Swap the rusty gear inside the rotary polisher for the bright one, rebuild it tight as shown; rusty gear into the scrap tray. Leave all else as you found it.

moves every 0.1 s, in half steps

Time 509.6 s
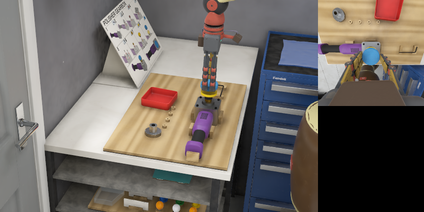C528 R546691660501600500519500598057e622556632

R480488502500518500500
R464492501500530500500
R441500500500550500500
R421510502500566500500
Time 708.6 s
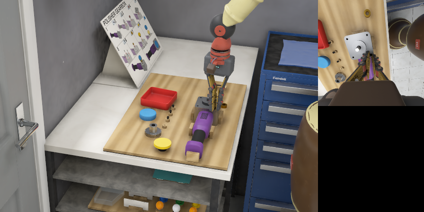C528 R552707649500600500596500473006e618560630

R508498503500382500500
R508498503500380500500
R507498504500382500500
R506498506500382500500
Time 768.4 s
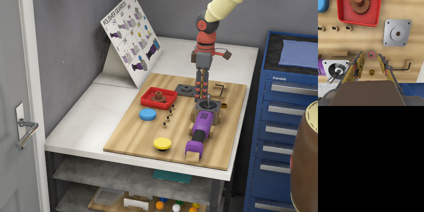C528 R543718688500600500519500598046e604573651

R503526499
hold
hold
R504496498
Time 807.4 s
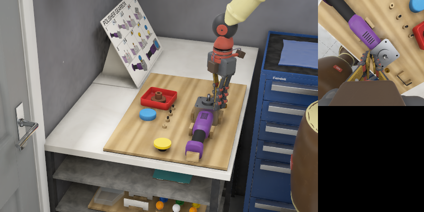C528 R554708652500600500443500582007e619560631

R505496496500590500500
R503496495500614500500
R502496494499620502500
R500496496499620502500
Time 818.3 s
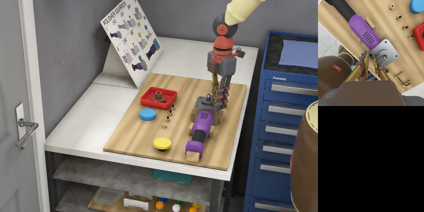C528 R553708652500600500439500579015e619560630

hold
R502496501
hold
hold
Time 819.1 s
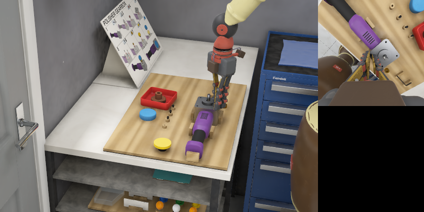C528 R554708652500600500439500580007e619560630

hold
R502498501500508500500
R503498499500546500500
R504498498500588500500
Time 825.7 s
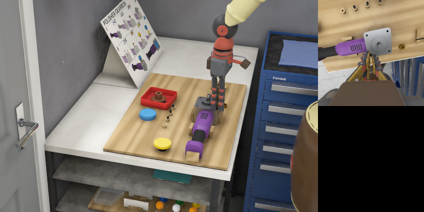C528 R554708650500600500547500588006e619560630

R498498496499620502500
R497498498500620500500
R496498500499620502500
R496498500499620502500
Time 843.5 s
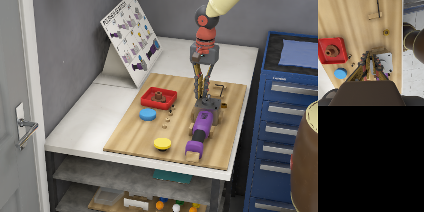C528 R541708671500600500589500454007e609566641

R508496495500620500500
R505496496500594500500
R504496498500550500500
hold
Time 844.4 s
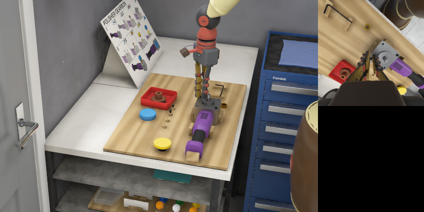C528 R542708671500600500544500410009e610565640

hold
hold
hold
R503498499500474500500
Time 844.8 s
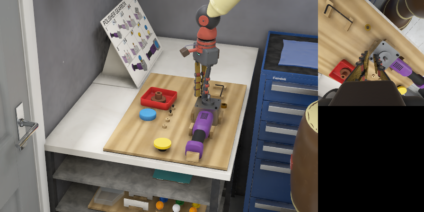C528 R542707671500600500545500411015e610565640

R499498502500430500500
R498498503500396500500
R498498503500382500500
R496498502500380500500
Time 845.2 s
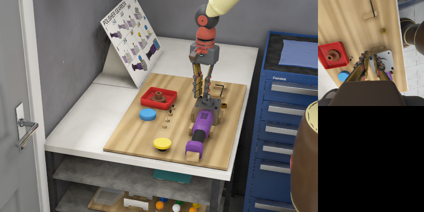C528 R541707672500600500592500462015e609565641

R496498502499380502500
R494498501499380502500
R496498500502380501500
R495498497502380501500
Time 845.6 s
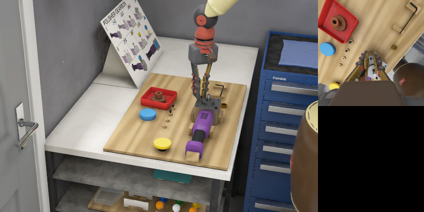C528 R540707672500600500590500543015e608566641

R496498495500380500500
R499498494500380500500
R500498496500380500500
R502498494500380500500
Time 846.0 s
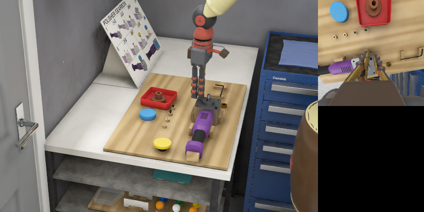C528 R539707671500600500528500596015e608566640

R503498492500382500500
R505498492500382500500
R507498493500380500500
R506498494500404500500
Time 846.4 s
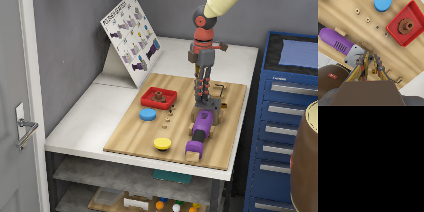C528 R539707669500600500448500585015e608566640

R502498497500450500500
hold
hold
R502498501500500500485
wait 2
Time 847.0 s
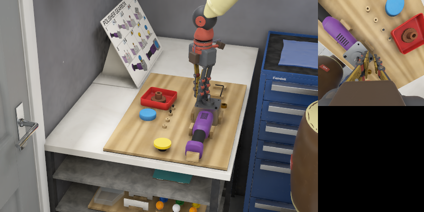C528 R539707669500600500438501578015e608566640

hold
hold
hold
hold
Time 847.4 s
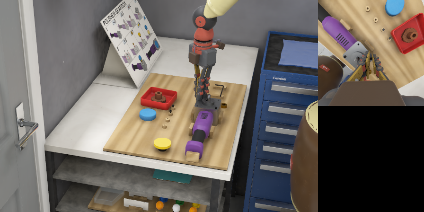C528 R539708669500600500438501578008e608566640

hold
hold
hold
R500496500501508503500
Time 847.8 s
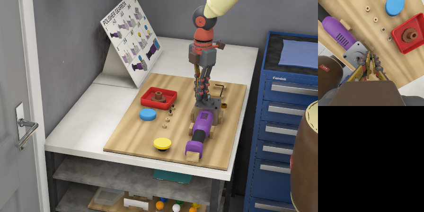C528 R539708669501600500438501578007e608566640

R499496502502546501500
R500496504500590500500
R498496506500614500500
R500496507499618502500
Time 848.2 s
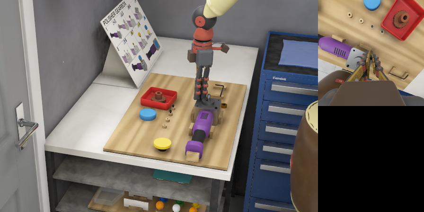C528 R539708670500600500484500599007e608566640

R503496507502620501500
R503496507502620501500
R504496505500620500500
R506496506500620500500
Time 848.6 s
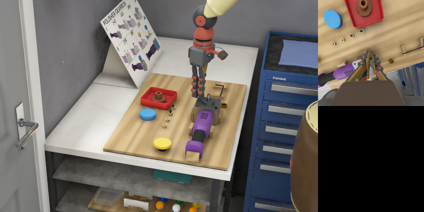C528 R539708671500600500563500578007e608566641

R507496504500620500500
R508496503500620500500
R508496503500620500500
R509496501500620500500
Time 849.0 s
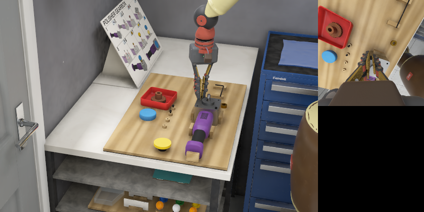C528 R540708672500600500600500505007e609566641

R508496498500620500500
R508496498500620500500
R508496495500620500500
R506496494500612500500
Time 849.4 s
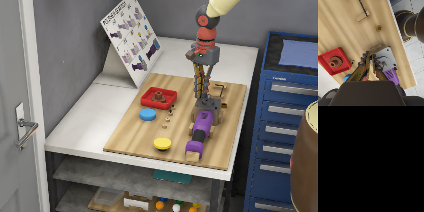C528 R541708671500600500571500429007e610565640

R505496496500574500500
hold
R503496499500506500500
hold
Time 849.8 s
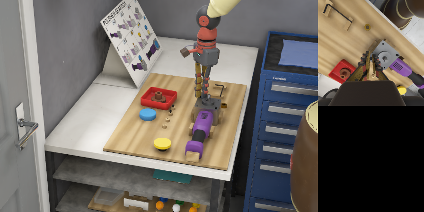C528 R542708671500600500544500410007e610565640

hold
R502496501500500500510
R502496501500500500508
hold
hold
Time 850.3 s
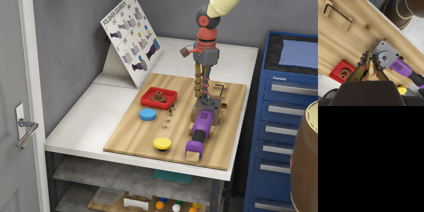C528 R542708671500600500544500410010e610565640

hold
R504498498
R503498499500474500500
R499498502500430500500
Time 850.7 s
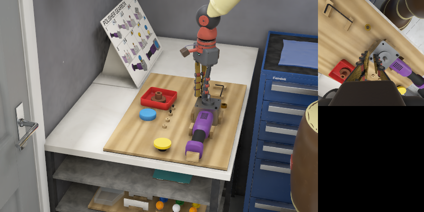C528 R542707671500600500549500413015e610565640

R498498503500396500500
R497498505502382501500
R496498502502380501500
R497498501500380500500
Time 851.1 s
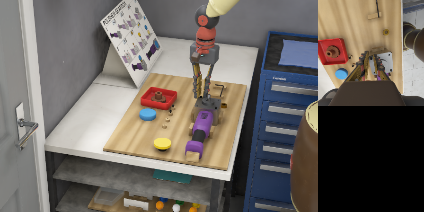C528 R541707672500600500596500471015e609566640

R496498500500380500500
R496498500500380500500
R497498498500380500500
R498498496500380500500
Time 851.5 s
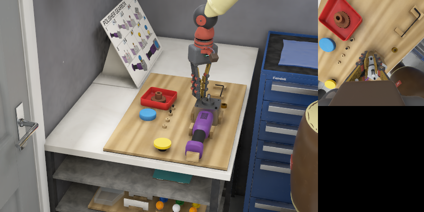C528 R539707672500600500585500552015e608566640

R499498494500380500500
R500498493500380500500
R500498493500380500500
R502498494500380500500
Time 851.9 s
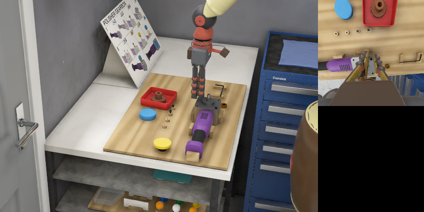C528 R538707670500600500518500598015e608566640

R507498493500380500500
R507498493500380500500
R506498494500406500500
R502498497500450500500
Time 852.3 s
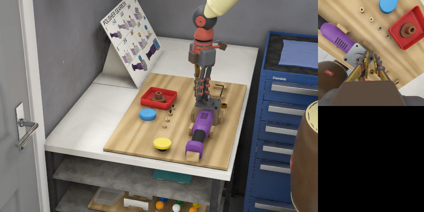C528 R539707669500600500443500582015e608566640

Re491496504
hold
hold
R502498501502500501485
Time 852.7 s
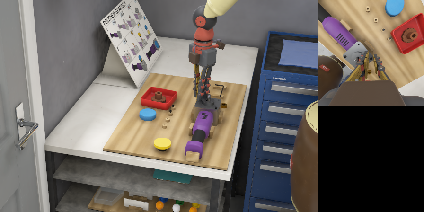C528 R539707669500600500438500578015e608566640

hold
hold
hold
hold
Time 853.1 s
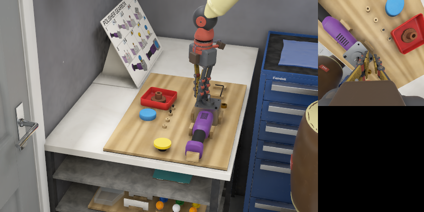C528 R539707669500600500437500578011e608566640

hold
hold
hold
hold
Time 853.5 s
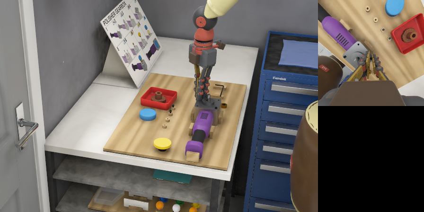C528 R539708669500600500438500578007e608566639

hold
R502496501500508500500
R501496503499548502500
R500496504499590502500
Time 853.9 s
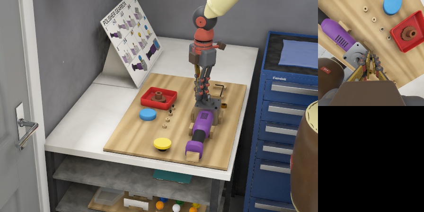C528 R539708669500600500448500585007e608566640

R498496506500614500500
R500496507500618500500
R503496507500620500500
R503496507500620500500
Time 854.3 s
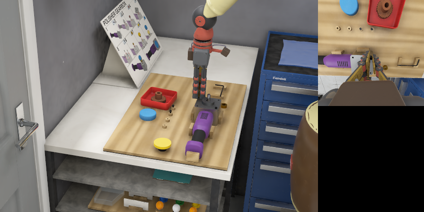C528 R539708670500600500526500597007e608566640

R506496506500620500500
R507496504500620500500
R507496504502620501500
R508496503500620500500
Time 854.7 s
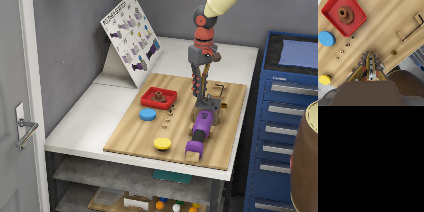C528 R540708671500600500589500545007e608566641

R509496501500620500500
R507496500500620500500
R508496498500620500500
R507496497500620500500
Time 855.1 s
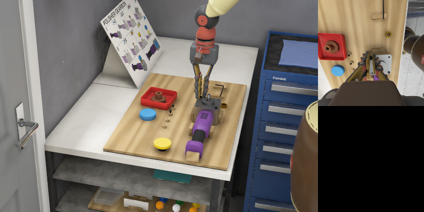C528 R541708672500600500593500464006e609565641

R508496495500620500500
R506496494500612500500
R505496496500572500500
R503496499500530500500
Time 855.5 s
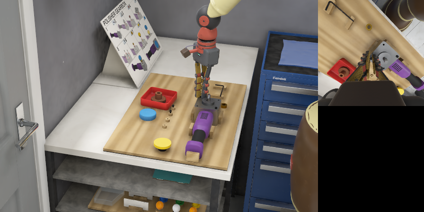C528 R542708671500600500546500411006e610565640

hold
hold
R503496499500500500510
R503496499500500500508
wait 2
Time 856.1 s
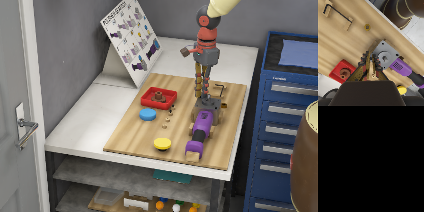C528 R542708671500600500544500410007e610565640

hold
hold
R500498500500492500500
R499498502500452500500
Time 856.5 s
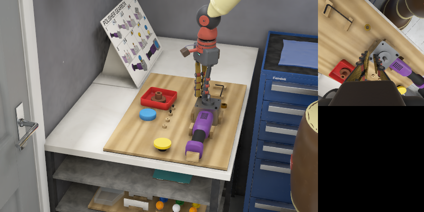C528 R542707671500600500545500411015e610565640

R498498503500410500500
R498498503500386500500
R498498503500382500500
R496498502500380500500
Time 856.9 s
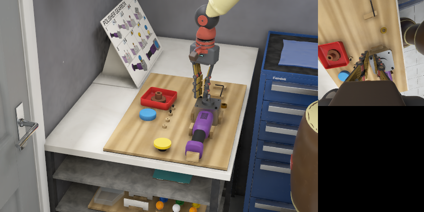C528 R541707671500600500592500462015e609565641

R496498502500380500500
R496498500499380502500
R497498498499380502500
R498498496502380501500
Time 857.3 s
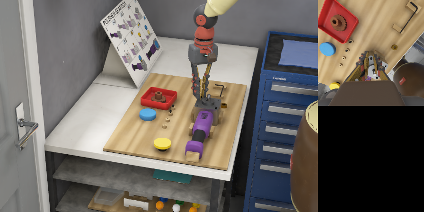C528 R540707671500600499590500543015e608566641

R496498495502380501500
R497498493500380500500
R499498494500380500500
R502498494500380500500
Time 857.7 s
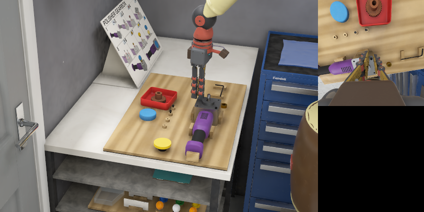C528 R538707670500600500528500596015e608566640

R507498493500380500500
R507498493500380500500
R506498494500388500500
R502498497500428500500
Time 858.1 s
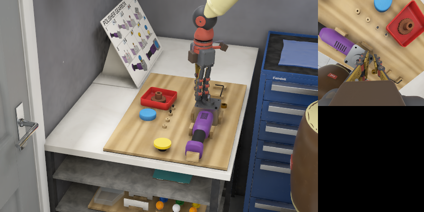C528 R539707669500600500448500586014e608566640

R501498498500470500500
hold
hold
R503498499500502500486
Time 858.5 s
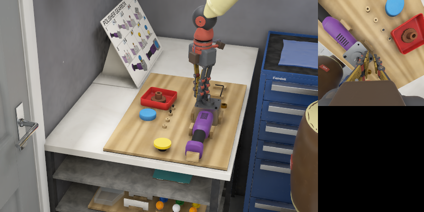C528 R539707669500600500438500578015e608566640

hold
hold
hold
hold
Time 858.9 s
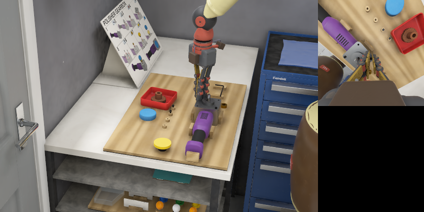C528 R539708669501600500438501578008e608566640

hold
hold
hold
R503496499502506501500
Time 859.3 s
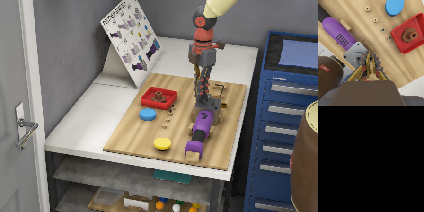C528 R539708669500600500438500579007e608566640

R501496503502546501500
R500496504500590500500
R500496507500614500500
R501496506500618500500
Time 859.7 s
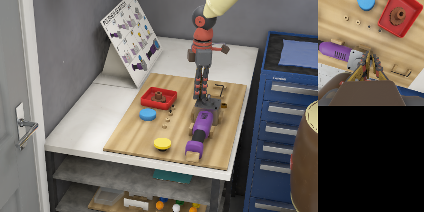C528 R539708670500600500494500600007e608566640

R503496507500620500500
R504496505500620500500
R506496506502620501500
R507496504502620501500
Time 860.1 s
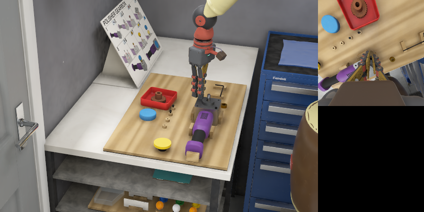C528 R539708671500600500571500571007e608566640

R508496503500620500500
R508496503500620500500
R509496501500620500500
R508496498500620500500
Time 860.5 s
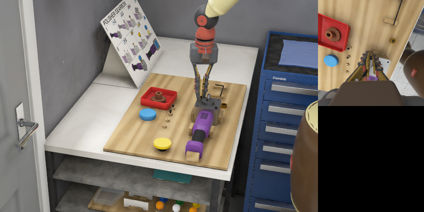C528 R540708672500600500600500495007e609566641

R508496498500620500500
R508496495500620500500
R506496494500620500500
R506496494500612500500
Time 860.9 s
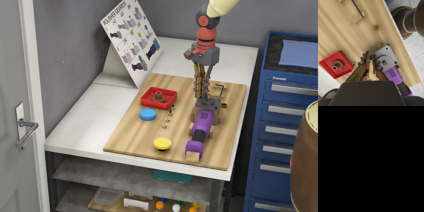C528 R542708671500600500563500422006e610565640

R505496496500572500500
R501496498500530500500
hold
hold
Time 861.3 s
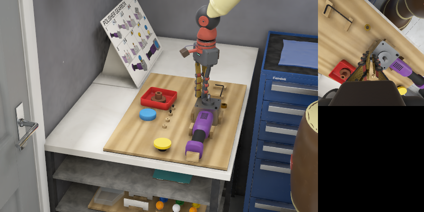C528 R542708671500600500544500410006e610565640

R503496499499500502510
R503496499499500502508
hold
hold
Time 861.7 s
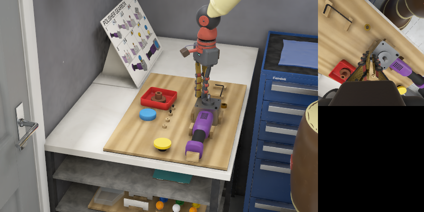C528 R542708671500600500544500410007e610565640

hold
hold
R500498500500492500500
R499498502500452500500
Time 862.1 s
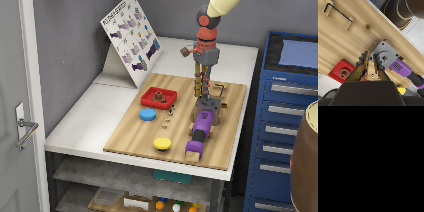C528 R542707671500600500548500412014e610565640

R498498503502410501500
R498498503502386501500
R498498503500382500500
R496498502500380500500
